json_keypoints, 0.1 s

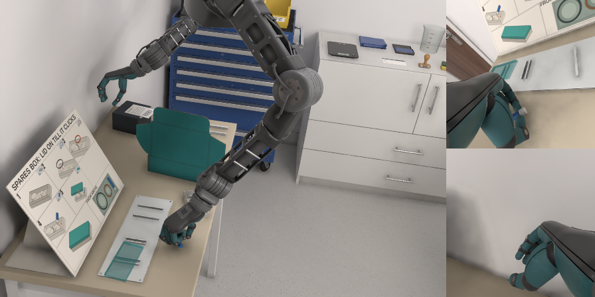R 315 -143 189, 30 23 -93, 91 -37 21, 26, tips 15 27 125, 21 67 125, 4 67 125, -13 68 121. L 145 409 7, -1 0 -100, -96 -29 1, 0, tips 17 -36 105, 19 -58 107, 7 -43 68, -10 -40 60. Base. Camera 334 1517 1017, -22 -83 -52, -97 21 9
{"right": {"points": [278.7, -170.9, 300.0, 294.3, -135.0, 184.3, 335.7, -151.9, 193.7], "thumb": [15.3, 26.7, 124.7], "index": [20.9, 67.2, 125.5], "middle": [3.7, 67.5, 125.4], "ring": [-12.5, 67.7, 121.5]}, "left": {"points": [145.9, 408.4, 127.1, 135.5, 406.2, 7.2, 154.7, 411.9, 7.1], "thumb": [17.4, -35.6, 105.2], "index": [18.7, -58.0, 106.7], "middle": [6.7, -43.4, 68.1], "ring": [-9.8, -40.2, 60.1]}, "base": [0.0, 0.0, 0.000]}

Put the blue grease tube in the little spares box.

{"right": {"points": [278.7, -170.9, 299.8, 294.2, -135.0, 184.1, 335.8, -151.9, 193.5], "thumb": [15.2, 26.7, 124.7], "index": [21.1, 67.0, 125.5], "middle": [4.2, 67.4, 125.5], "ring": [-12.5, 67.3, 121.5]}, "left": {"points": [146.0, 408.4, 147.1, 135.5, 406.2, 27.2, 154.6, 411.9, 27.1], "thumb": [17.8, -40.4, 103.8], "index": [19.4, -54.7, 105.1], "middle": [6.7, -43.4, 66.0], "ring": [-9.8, -41.3, 57.8]}}
